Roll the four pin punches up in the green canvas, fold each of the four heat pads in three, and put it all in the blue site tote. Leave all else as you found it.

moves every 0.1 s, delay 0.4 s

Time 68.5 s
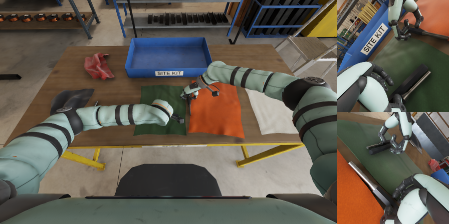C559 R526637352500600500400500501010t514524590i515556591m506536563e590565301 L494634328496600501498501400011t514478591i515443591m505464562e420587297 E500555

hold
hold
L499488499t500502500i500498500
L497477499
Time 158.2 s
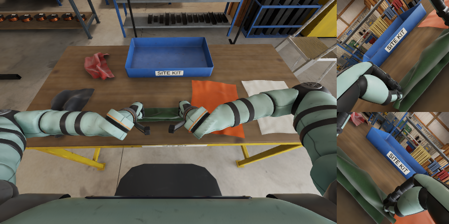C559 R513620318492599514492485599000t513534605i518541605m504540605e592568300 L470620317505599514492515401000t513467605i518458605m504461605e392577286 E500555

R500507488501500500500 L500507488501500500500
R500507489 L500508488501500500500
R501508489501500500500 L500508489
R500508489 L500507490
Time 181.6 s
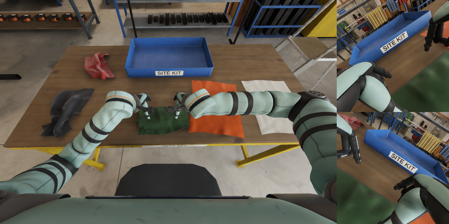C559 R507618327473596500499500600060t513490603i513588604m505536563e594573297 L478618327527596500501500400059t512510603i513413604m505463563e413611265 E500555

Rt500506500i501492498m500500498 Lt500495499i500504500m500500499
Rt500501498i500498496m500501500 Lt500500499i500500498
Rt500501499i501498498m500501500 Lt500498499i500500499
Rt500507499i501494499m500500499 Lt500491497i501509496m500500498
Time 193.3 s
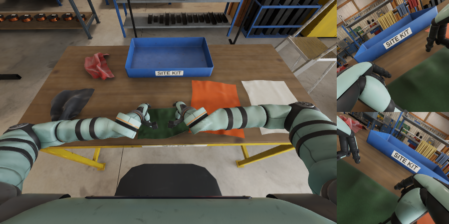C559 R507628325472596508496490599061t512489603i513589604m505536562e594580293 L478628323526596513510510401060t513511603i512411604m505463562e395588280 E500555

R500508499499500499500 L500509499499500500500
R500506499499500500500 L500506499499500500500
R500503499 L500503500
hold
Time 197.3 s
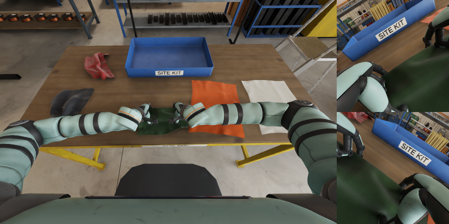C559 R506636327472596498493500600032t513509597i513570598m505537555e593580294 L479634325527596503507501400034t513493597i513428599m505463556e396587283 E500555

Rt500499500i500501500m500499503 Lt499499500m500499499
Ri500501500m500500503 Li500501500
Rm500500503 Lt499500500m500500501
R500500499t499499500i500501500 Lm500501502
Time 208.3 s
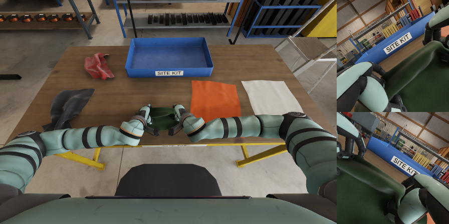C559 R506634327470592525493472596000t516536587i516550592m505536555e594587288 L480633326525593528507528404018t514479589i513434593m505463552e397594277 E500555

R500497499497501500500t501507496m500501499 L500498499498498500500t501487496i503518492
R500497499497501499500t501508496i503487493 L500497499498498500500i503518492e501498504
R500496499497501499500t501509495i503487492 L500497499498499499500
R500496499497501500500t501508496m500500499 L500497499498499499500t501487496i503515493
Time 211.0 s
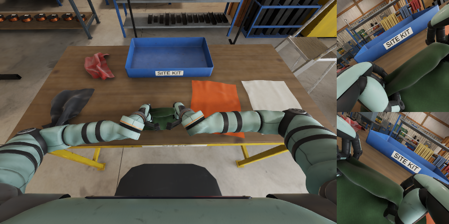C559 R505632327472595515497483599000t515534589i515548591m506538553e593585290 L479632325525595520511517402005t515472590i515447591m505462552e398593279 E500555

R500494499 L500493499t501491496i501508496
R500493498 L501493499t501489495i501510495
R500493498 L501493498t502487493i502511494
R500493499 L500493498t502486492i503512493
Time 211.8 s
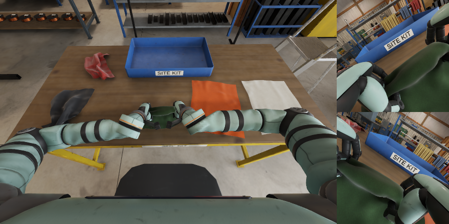C559 R506629327472595515497483599000t515534589i515548591m506538553e593585290 L480629325525595520511517402003t515472591i515449591m505462552e398592279 E500555

R500494498t502512493i502487491 L500493499t503484491i503513492
R500494498t501513493i501486491 L500493499
Re500496503
L501496498500500499500t503483490i503513492
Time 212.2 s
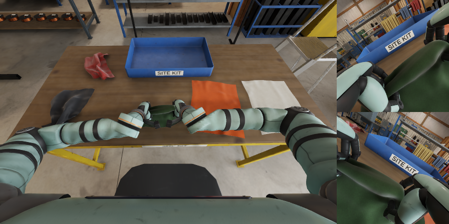C559 R505627327472595515497483599000t515534589i517547592m506538553e593584291 L479627325525595520511517402002t514471591i515450591m505462551e398592279 E500555

hold
R501498499t502513492 L500497499
Lt503482489i503513491
hold
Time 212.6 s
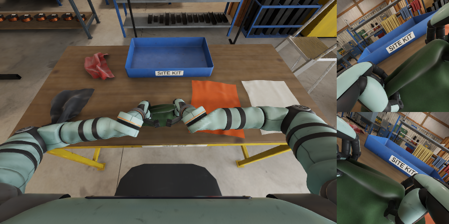C559 R505625327472595515497483599000t515534589i516547592m506538553e593583291 L479625325525595520511517402001t514471591i515452591m505462551e398592279 E500555

Li503513491
hold
Li503513491
Lt503482489i503513491
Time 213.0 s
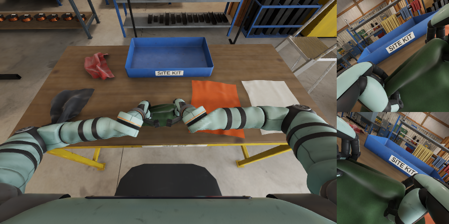C559 R506625327472595515497483599000t515534589i516547592m506538553e593583292 L480625325525595519512517402000t514470592i515452592m505462551e397592279 E500555

hold
Li503513491
Lt503481488
Li503513491
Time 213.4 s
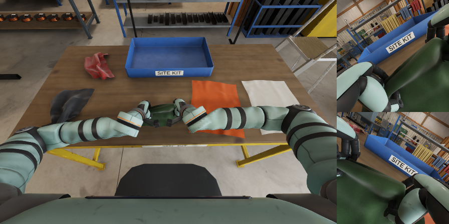C559 R506625327472595515497483599000t515534589i516547592m506538553e593583292 L479625325525595519511517402000t514470592i516453592m505462551e398592279 E500555

hold
R500498501 L500497501i503514490
R499498505499500499500 L500496504499500499500t502481487
R499497508498500499500 L499496508498500499500i503514490e500491508
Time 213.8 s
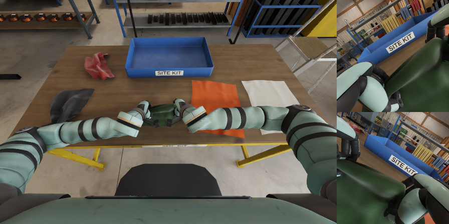C559 R506625327472595515497483599000t515534589i516547592m506538553e593583292 L480625325525595519511517402000t515469592i516454592m505462551e398592279 E500555

R499497511498499500500 L499496511497501499500
R499498512497499500500 L499496512497501499500t503480487
R499497512497499500500 L499496513497501500500
R499497512497499500500 L499496513497501500500i503514489
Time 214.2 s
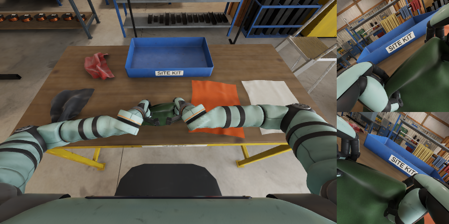C559 R505625329473595514497485599000t515534589i516547592m506538553e593582292 L479625327526595518511516402000t515469593i516455592m505462550e398591280 E500555

R500498512497499500500 L499496512497501499500i503515489
R499499512496499500500e495489508 L499497512496501499500
R499500513496499499500 L499499513496501499500
R499501513496499499500 L498500513496501499500t503480486
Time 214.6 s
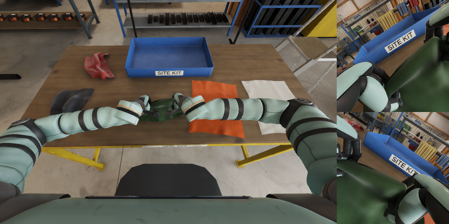C559 R505625334473596509496489599000t515534589i516547592m506538553e592579294 L479625333526596513510511401000t515468593i516455592m505462551e398587283 E500555

R499502512496499500500 L499500512496501499500
R499502511497499500500 L499502511497501499500
R500503509498499500500 L499503509
R500505507 L499503507500500500500
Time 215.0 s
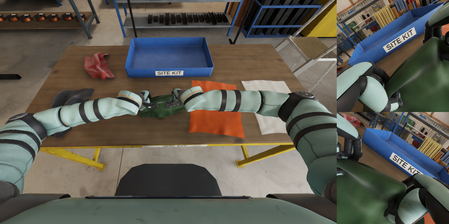C559 R505626340474596503494495600000t515534589i516547592m506538553e590575298 L479626339527596507508504400000t515468593i516455593m505462551e398584286 E500555

R500506505 L500504505
R500505503 L500504503
R500503501 L500502502
R500501500 L500500500
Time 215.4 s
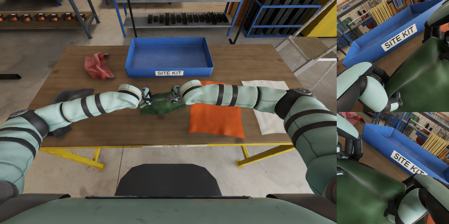C559 R504628345474596498493500600000t515534589i516547592m506538553e588573299 L478628343527596502507500400000t515468593i516455593m505462551e399582288 E500555

L500498499
hold
hold
hold
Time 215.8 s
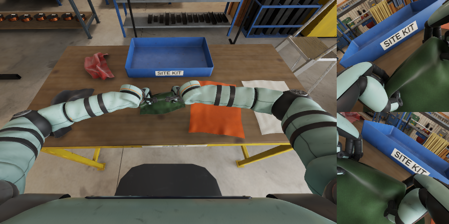C559 R504631347474597498493500600000t515534589i516547592m506538553e587575299 L478631345527596502507500400000t515468593i516455593m505462551e400583288 E500555

hold
R500499499 L501499499500500500500
Rt502509495i502490493m500499501 Lt502485489i502511491m500501502
Rt500497501i500502498m500499504 Lt500498495i500498497m500501504
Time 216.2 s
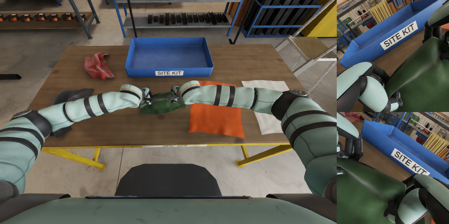C559 R504631347474597498493500600000t515534589i516547592m506538553e587575299 L478631346527596502507500400000t515468593i516455593m505462551e400583289 E500555

Rt499485502i498513500m500498507 Lt499513498i498485499m500502511
Rt499483501i498516500m499500506 Lt499517498i497482499
Rt499482501i498517500m499500507 Lt499516498i497483499m500500509
Rt499490501i498512499m499501506 Li498488498m500499506
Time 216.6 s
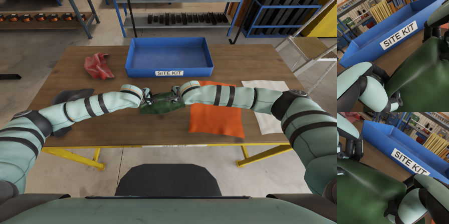C559 R504631347474597498493500600000t515534589i515547592m506538553e587575299 L478631346526596502507500400000t515468593i516455593m505462551e401583289 E500555

Rt500496500i499506500m500500506 Lt500503499i499492498
Ri500499500m500500501 Li499496499
Ri500496500 Li500501500m500500499
Ri501495500m500500498 Lt500499500i501505501m500500498
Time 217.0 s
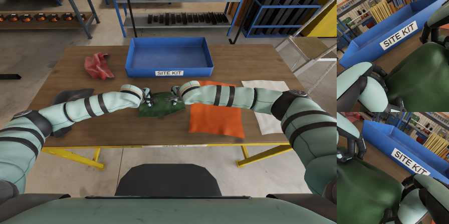C559 R504631347474596498493500600021t514517591i514564591m505537561e587575299 L478631346527596502507500400021t514484591i513436591m505464562e400583289 E500555

hold
Rm500500499 Li500504501
Ri500498500
hold
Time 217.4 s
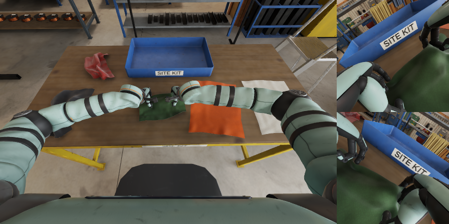C559 R504631347474597498493500600023t514515591i513566591m505537563e587575299 L478631346527596502507500400025t514486590i513431590m505463564e400583289 E500555

hold
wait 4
L500498499
Ri500500499
hold
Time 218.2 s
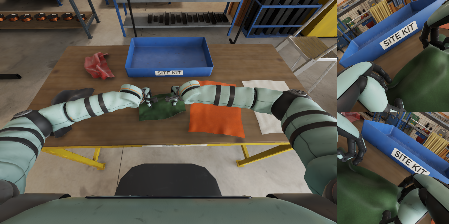C559 R504631347474596498493500600022t514515591i514563592m505537562e587575299 L478631346527596502507500400022t514485590i513436591m505463563e400583289 E500555

L500498499
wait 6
R502491499i499500500 L499491498e498493504
R503483499 L498484498
R504478499m500500501 L496479499
R506476499 L495476499
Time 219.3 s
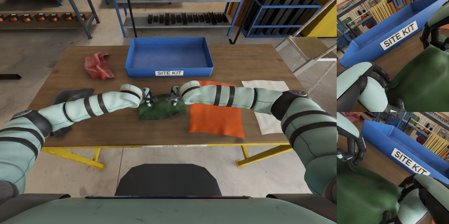C559 R504631347474597498493500600022t514515591i514563591m505537562e587575299 L478631346527596502507500400022t514485590i513436591m505463563e400583289 E500555

R507479499i500499500e507485502 L494480498
R507483499 L493485497
R507488495500500498500 L493487493500500502500
R507490489500499496500m500500499 L493490488499501504500
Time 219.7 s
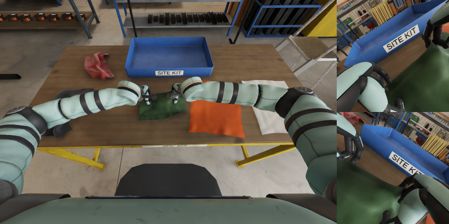C559 R505625347474596498493500600022t514515591i513564592m505536562e589572300 L477625345527596502507501400022t514485590i513436591m505463563e399580290 E500555

R508491484501499494500 L493492483499501507500
R508493480501499492500 L492493478499501509500
R507495479500499492500 L493494477499502508500
R506496480500498492500 L494496479499502508500
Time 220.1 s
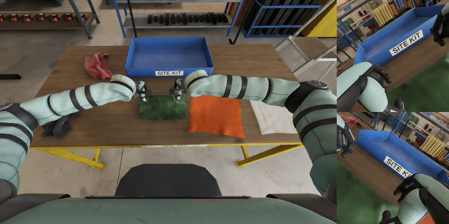C559 R508618346475597498493500600022t514515591i513563591m505537563e592567300 L474618344525597502507501400022t514485590i513436591m505463563e395576290 E500555

R505497484500498493500 L495498483499501507500
R503498488500499495500 L497498488499501505500
R502499493 L499498493
R501499497500500499500 L500499497500500501500
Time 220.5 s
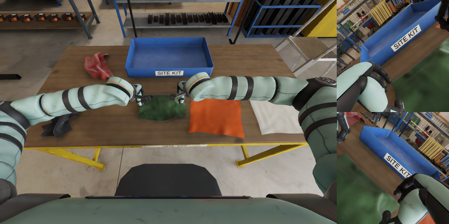C559 R512616339485599499491499600022t514515591i513563592m505537562e593564300 L470616336515599501505500400022t514485590i513436591m505463563e393573289 E500555

hold
hold
hold
Lt500501503i500497504m500500503
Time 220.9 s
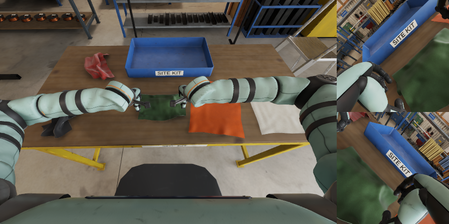C559 R514615334492600500489500599022t514515591i513563592m505536562e593563301 L468615330507600500504500400022t514485590i513436591m505463563e393572290 E500555

Lt502508510i500489511m499499517
Lt501517513i501480512m498481535
Lt499523510i503479508m498454538
Lt499518505i505486503m499454526
Lt499510500m500466509
Lt499504499i502499500m500482500
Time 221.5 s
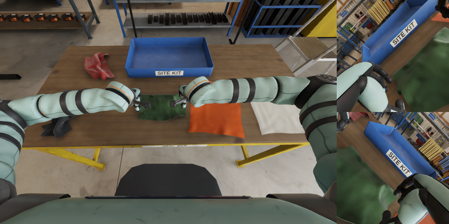C559 R514615334493600499489500599022t514515591i513563592m505536562e593563301 L468615330507600500504500400025t514487594i513432596m505464567e393572290 E500555

hold
Ri500501500
Rt500498503i500503504m500500504 Lm500498500
Rt500492510i500511511m499504519
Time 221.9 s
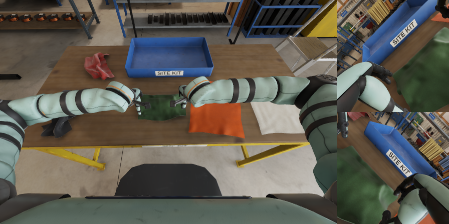C559 R514615334493600499489500599022t514515591i513563592m505536562e593563301 L468615330507600500504500400080t514509604i517411604m503419606e393572290 E500555

Rt501483513i501520513m498524537
Rt500478510i503521508m499544538
Rt501482504i503513502m499545525
Rt499490500i504505500m500533509
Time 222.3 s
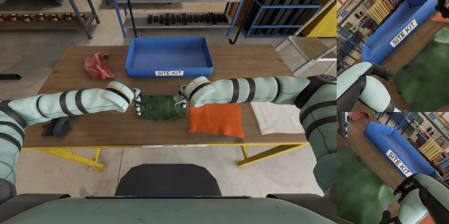C559 R514615334493600499489500599023t514515591i513564592m505536563e593563301 L468615330507600500504500400080t513510603i518412605m503411605e393572290 E500555

Rt499496499i502502500m500518500
hold
Rm500504499
hold
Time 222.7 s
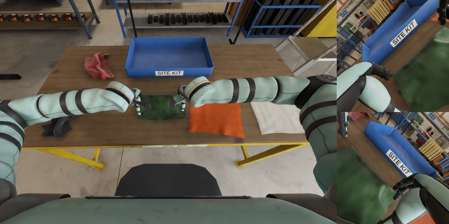C559 R514615334493600499489500599073t514494604i515587604m504572605e593563301 L468615330507600500504500400080t513510603i518412605m503410605e393572290 E500555

hold
R500500498t499503501i500496501m500496500 L500500498t500491501i500504501m500504500
R501502498500501500500t499509501i500491501m500490500 L501502498t500486501i500510501m500510500
R501503497t500511501i500488501m500488500 L501503498t500484501i500512500m500512500
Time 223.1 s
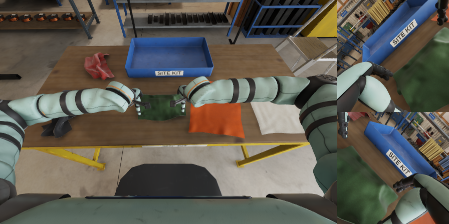C559 R514615334493600499489500599081t513490603i517589604m503590605e593563301 L468615330507600500504500400080t513510603i518412605m503410605e393572290 E500555

R501504496500501500500t500512500i500488500m500488500 L501504498t500487500i500508499m500512500
R501505496500502500500t500511500i500489500m500488500 L501505498t500487500i500508499m500512500
R501505496t500511500i500489500m500488500 L501505498t500486500i500511500m500512500
R501505496500501500500t500513500i500489500m500488500 L501505499t500492500i500513500m500512500
R501505496500501500500t500504500i500499500m500499500 L501505498t500495500i500512500m500511500
